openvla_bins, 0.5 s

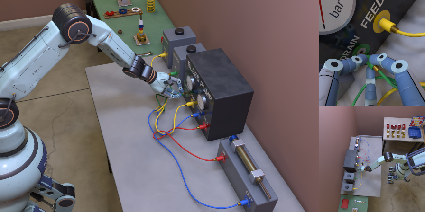R 81 -55 1515, 73 42 53, -62 73 29, 13, tips 0 -17 147, 9 -2 146, -16 6 150. Base. Camera 1931, 1 -72 -70

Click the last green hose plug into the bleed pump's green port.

139 125 130 112 131 125 0 128 128 128 128 128 128 128 128 128 128 128 128
